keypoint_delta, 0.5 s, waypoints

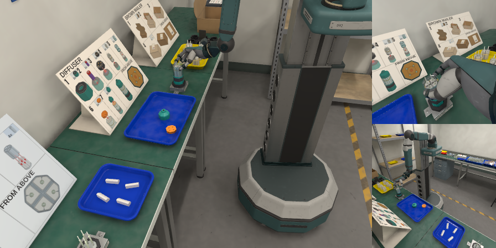R -66 639 1166, -74 58 -35, -43 0 90, 26, tips 15 19 124, 15 75 125, 6 45 62. Base. Camera 758, -3 65 76, 100 5 0

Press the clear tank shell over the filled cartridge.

R500506501493500512507500484t503533490i504467488m500499501 B500500500
